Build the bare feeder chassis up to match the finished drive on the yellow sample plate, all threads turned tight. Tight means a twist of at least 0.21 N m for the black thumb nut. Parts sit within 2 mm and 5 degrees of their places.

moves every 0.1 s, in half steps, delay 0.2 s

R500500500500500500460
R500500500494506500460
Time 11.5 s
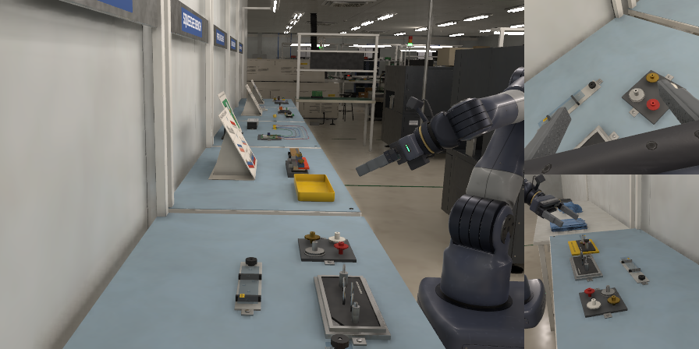C511 R563553538428552546554500584110e664509569

R500502500481516501460
R502506501466528502460
R502508501455538505460
R502508499448548506462
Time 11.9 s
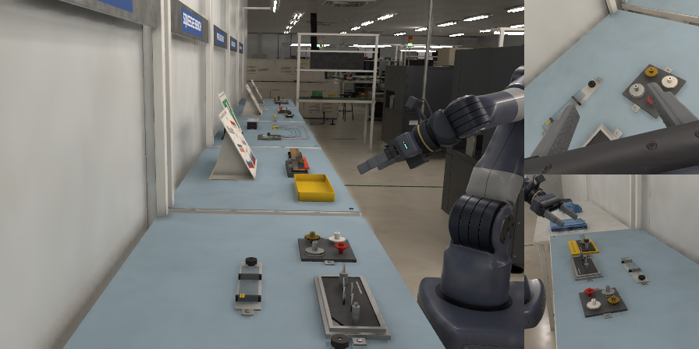C511 R563554538433558546563512577078e665507565

R503510497444556506500
R503514497441564508500
R503514497443566510500
R501514496447566509500
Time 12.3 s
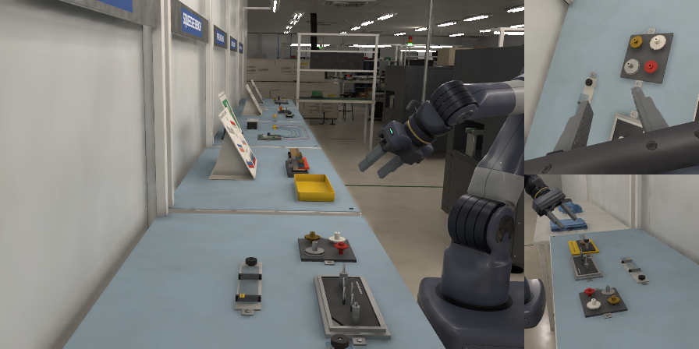C511 R564556537446571544583538541046e665505558

R502516494449568510500
R500516494452570509500
R497516495453570509500
R493516494455572510500
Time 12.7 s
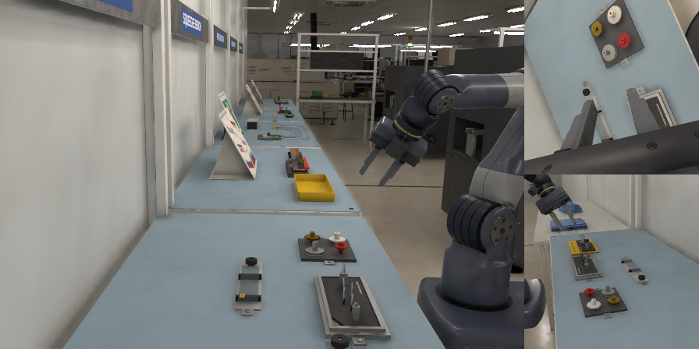C511 R565559536461584537585549479040e664501547

R492516493457574510500
R489518495458576508500
R488518497460574509500
R486518498462578508500
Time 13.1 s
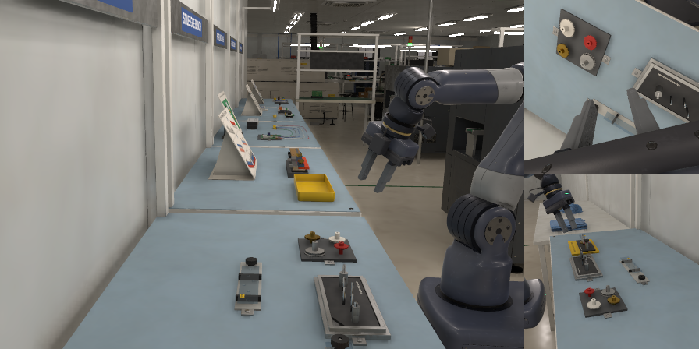C511 R563562534472592525554537424040e661498539

R484520499462578508500
R480520503465578506500
R480520504465578506500
R477520506465578506500
